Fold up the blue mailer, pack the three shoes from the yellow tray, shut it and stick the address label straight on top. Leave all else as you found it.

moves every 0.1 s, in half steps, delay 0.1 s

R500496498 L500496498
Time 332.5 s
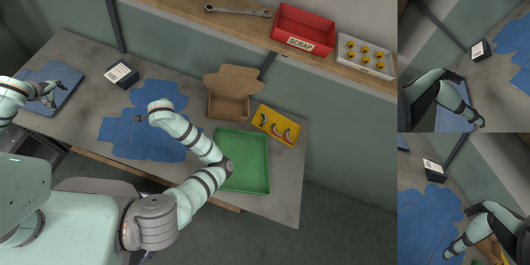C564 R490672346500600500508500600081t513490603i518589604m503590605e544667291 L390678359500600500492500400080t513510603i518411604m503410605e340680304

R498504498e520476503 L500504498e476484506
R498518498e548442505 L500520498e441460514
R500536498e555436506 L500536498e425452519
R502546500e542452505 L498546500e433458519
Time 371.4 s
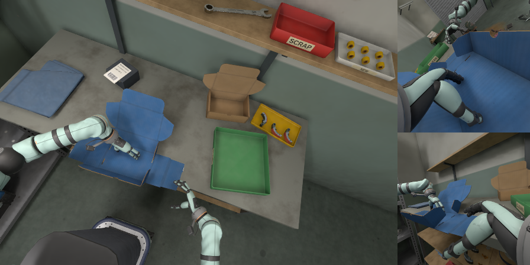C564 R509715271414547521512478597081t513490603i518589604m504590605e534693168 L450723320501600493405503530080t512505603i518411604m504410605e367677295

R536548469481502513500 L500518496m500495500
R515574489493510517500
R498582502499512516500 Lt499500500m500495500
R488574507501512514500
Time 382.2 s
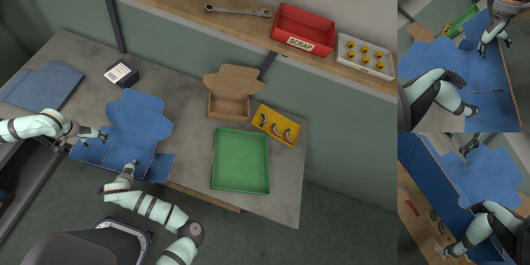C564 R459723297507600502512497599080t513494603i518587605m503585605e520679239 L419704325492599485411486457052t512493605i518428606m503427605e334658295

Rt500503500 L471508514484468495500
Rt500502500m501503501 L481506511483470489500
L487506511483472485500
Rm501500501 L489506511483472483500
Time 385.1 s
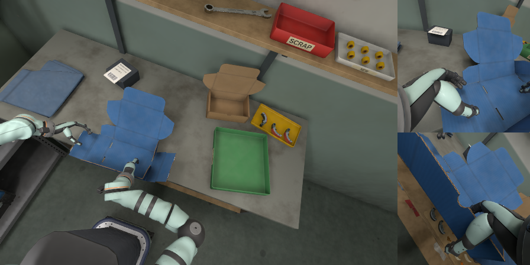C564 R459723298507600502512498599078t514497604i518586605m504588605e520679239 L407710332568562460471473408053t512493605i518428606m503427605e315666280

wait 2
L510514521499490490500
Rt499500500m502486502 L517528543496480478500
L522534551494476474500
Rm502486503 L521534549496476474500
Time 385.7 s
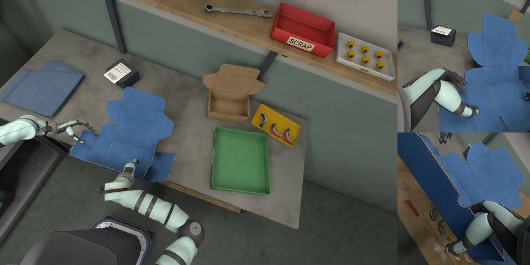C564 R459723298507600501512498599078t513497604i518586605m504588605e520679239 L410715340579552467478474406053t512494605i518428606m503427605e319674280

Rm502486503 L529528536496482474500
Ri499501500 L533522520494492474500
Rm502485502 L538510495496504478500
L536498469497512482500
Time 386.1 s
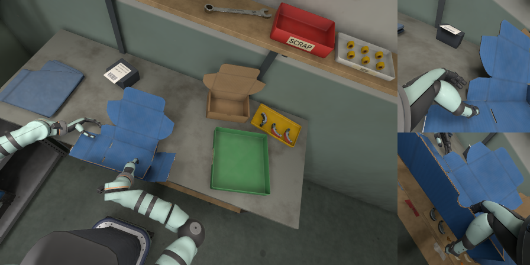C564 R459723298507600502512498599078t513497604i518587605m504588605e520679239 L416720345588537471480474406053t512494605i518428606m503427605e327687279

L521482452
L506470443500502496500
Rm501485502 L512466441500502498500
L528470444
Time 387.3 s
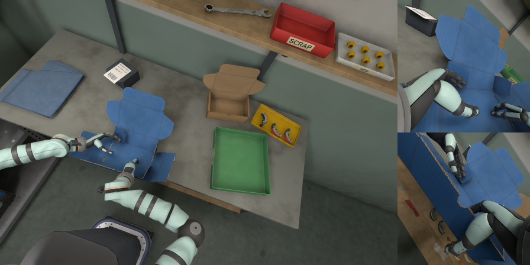C564 R459723298507600502512498599078t514497604i517587605m504587605e520679239 L440717327589530465473474407052t512494605i518428605m504429605e333684284

hold
Rm501483502 L496496500
Rt499500500 L468480498m499497500
L436468501
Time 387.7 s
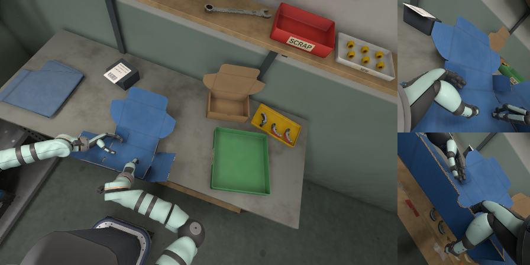C564 R459723298507600502512498599078t514497604i517587605m504587605e520679239 L437716327589530466473474407053t512494605i518427605m504428605e330683283

L421474514
L424486527
L454496523m500501500
L486498507
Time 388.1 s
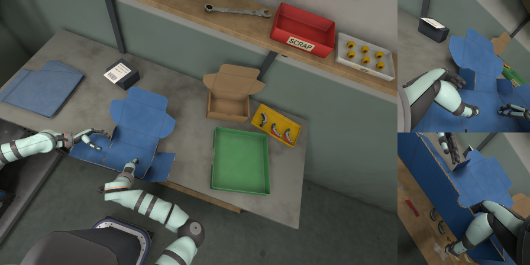C564 R459723298507600502512498599078t513497604i517587605m503587605e520679239 L422713331589530466473474407054t512494605i518427605m503426605e322682278

L500498500
Rm502483502
hold
hold
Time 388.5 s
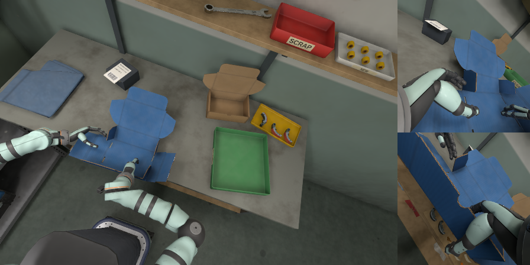C564 R459723298507600502512498599078t513497604i517587605m503587605e520679239 L422713331589530466473474407054t512494605i518427605m503427605e321682278

Rm501482502
Rt501500500 Lt500502500i500498500m500498500
L492498497512500499500t500508500i500492500m500492500
L476498496526500496500t500513499i500487500m500487500
L463496493534500496500t501515498i500488499m500486500
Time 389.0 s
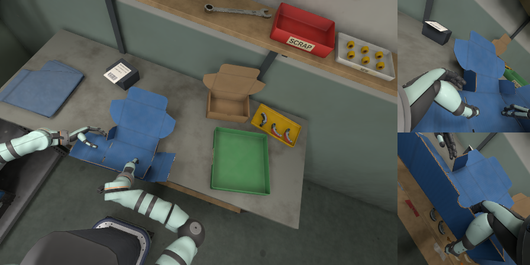C564 R459723298507600502512497599078t514496604i517587605m503587605e520679239 L420713331589532467473480406063t512498605i518422606m503422605e320685274

L461496491536500495500i500492498
L463498491536498493500t500505499
L463498491536498493500
L467496482536500495500
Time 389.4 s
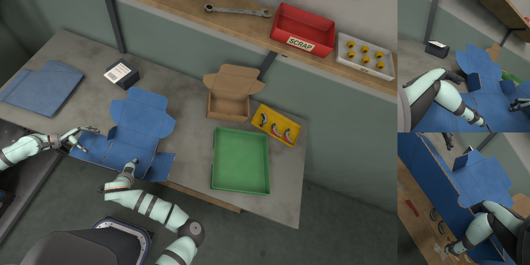C564 R459723298507600502512498599078t514497604i517587605m503587605e520679239 L410713330591536478473510404080t513511603i518415605m503411605e317695261

Rt499500500 L474496474536500495500
L481496463536500495500
L489496455536502497500
L491496453536502499500
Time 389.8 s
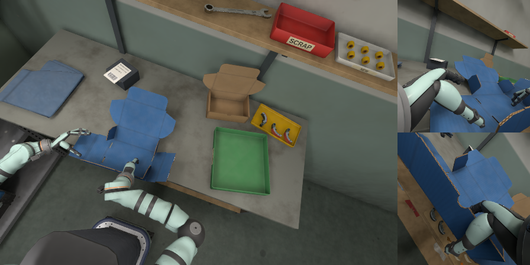C564 R459723298507600502512498599078t513496604i517587605m503587605e520679239 L405712322592538488473537411080t513510603i518415605m503411605e319705247

Rm502481502 L493496452536502497500
L505494458536500497500
L524492468536500497500
L539492483534500496500
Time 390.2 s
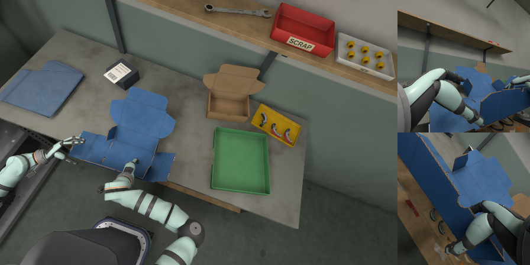C564 R459723298507600502512497599078t513496604i517587605m504587605e520679239 L405712315592539498474557422080t513510603i518415605m503411605e327714234

L546492497532500496500
L541494519522500498500
L533498544
L536498552502502500500
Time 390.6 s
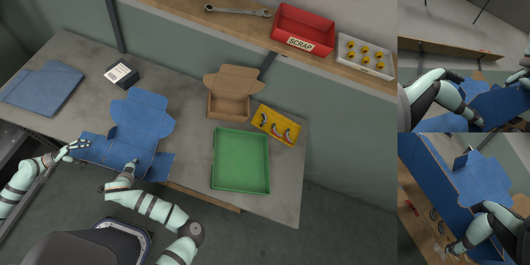C564 R459723298507600502512497599078t513496604i517587605m504587605e520679239 L414711317593537505475572435080t513511603i518415605m503411605e338718237

Rt501500500 L549498547500504500500
Rm501481501 L564500528500508500500
L571502509500514500500
L569504487500518502500
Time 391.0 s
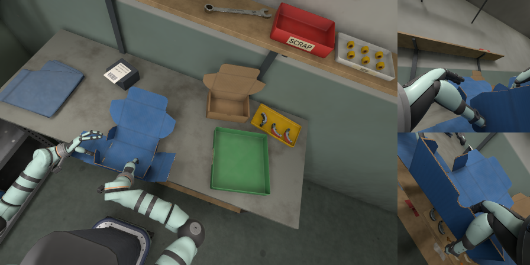C564 R459723298507600502512497599078t514496604i517587605m504587605e520679239 L428711324593536498471572437080t514512603i518415605m503411605e347718248

L562504470500518502500t498498501
L549504456500516500500
L535506451500516500500
Rt499500500 L520504465500510500500
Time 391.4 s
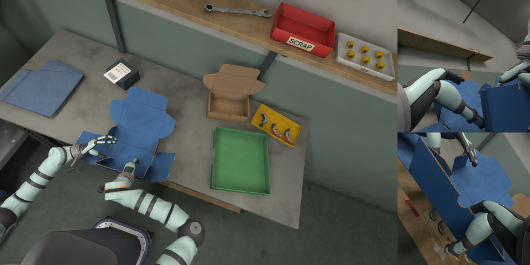C564 R459723298507600502512497599078t514496604i517587605m504586605e520679239 L438713317592537488463572441080t511510603i518415605m503411605e351718249

L507500483500504500500
Rm501483502 Lt502500500
L500498500t502501500
L479494520500492500500t502501500
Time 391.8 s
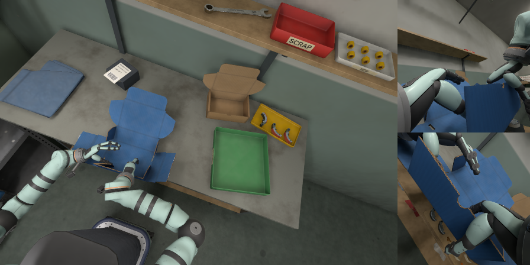C564 R459723298507600502512497599078t513496604i517587605m504586605e520679239 L439713314592537485461572442080t511509604i518415605m503411605e351718248

L451486546500480500500t502501500e476496504
L427482545500474500500t502501500e461496491
L412484526500472500500
Rm501484502 L433490511500480500500t500501500
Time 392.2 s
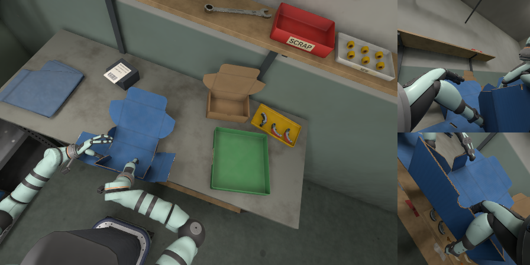C564 R459723298507600502512497599078t513496604i517587605m504586605e520679239 L427711322593537498470572437080t513510603i518414605m503411605e343718245

L472494502500490500500
Rm501484502 L498498500
hold
Rt501500500
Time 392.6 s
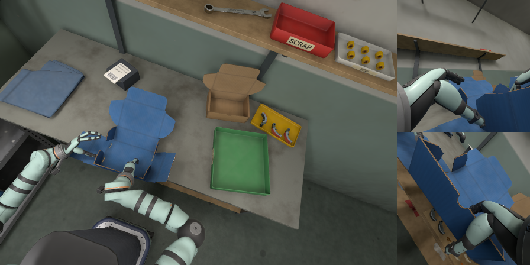C564 R459723298507600502512497599078t513496604i517587605m504586605e520679239 L421710323593537505475572435080t513511603i518414605m503411605e342718243

hold
hold
hold
hold
Rm500485502
hold
hold
Rm501485502
Rt499500500
hold
hold
hold
Rm501486502
hold
hold
hold
Rt501500500
hold
hold
hold
Rm501487502
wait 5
L505494512484502499500t500490501i500503500m500505500
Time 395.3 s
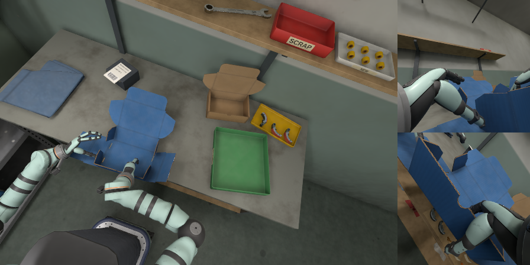C564 R459723298507600502512497599078t514496604i517587605m503586605e520679239 L421710323593537505475572435080t513511603i518414605m503411605e342718243

L508490524468504500500i500508500m500511500
Rm501487502 L508488528462504503500
Rt499500500 L508486528462504501500t499495500i500502499m500505500
L508486528462504501500i500500499m500503500
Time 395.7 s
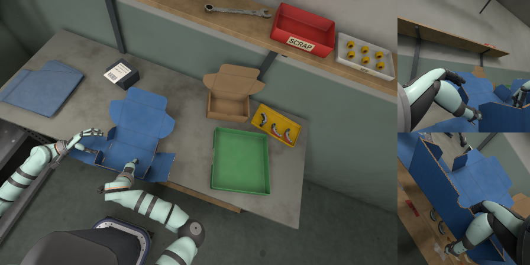C564 R459723298507600502512497599078t514496604i517587605m503586605e520679239 L422708328593537494472555421067t513501604i518423606m503421605e335711254

L510486529462504503500t500494501
Rm501488502 L510486531462504503500t500499500
L508486531462504501500
L508486531462504501500t500502500
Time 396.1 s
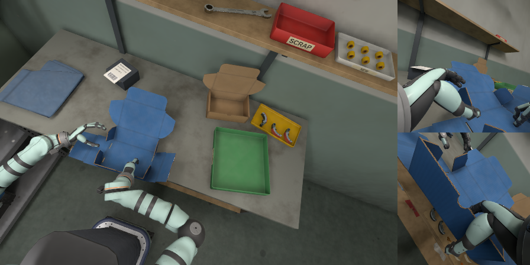C564 R459723298507600502512497599078t513496604i517587605m503586605e520679239 L424705335592533479469527409062t513498604i518422605m503423605e331701267

L510486531462504503500
Rt501500500 L516490529462504503500
L524496522464502503500
L538506505468500502500
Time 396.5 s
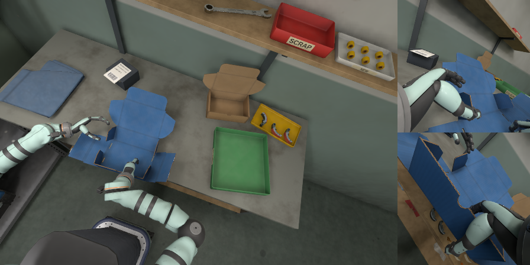C564 R459723298507600502512497599078t513496604i517587605m503586605e520679239 L428703341591527467466500406064t513499605i518422605m503423605e333693277

L547516491474500504500e518478529
L531516478486500501500
L508512469498500500500
Rm501489502 L495504462506500498500
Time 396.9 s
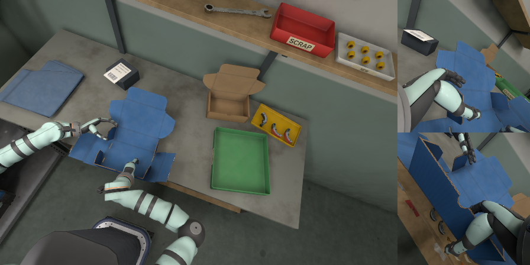C564 R459723298507600502512497599078t514496604i517587605m503586605e520679239 L434707336590524464466489407064t513499605i518422605m503423605e334691280

L491496461510500497500
L491492461
L491494461
L491500463502500498500
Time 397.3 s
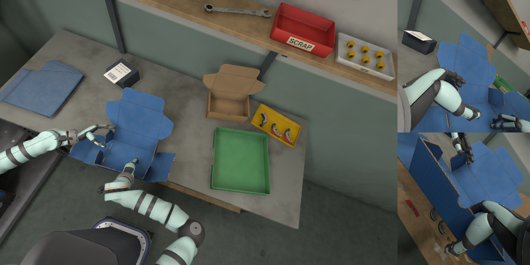C564 R459723298507600502512498599078t514496604i517587605m503587605e520679239 L432706328591524466466493406064t513499605i518422605m504422605e327691276

L491506465506500498500
L494510470512502495500
L496512478514502495500
L497510488516500495500
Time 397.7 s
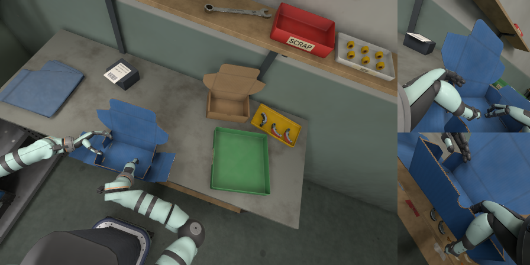C564 R459723298507600502512498599078t514496604i517587605m503587605e520679239 L430707322591524467466502406064t513499605i518422605m505422605e325696269

L500510494514500495500m498502500
Rt500500499 L500506498508500495500m497502500
hold
L502502500
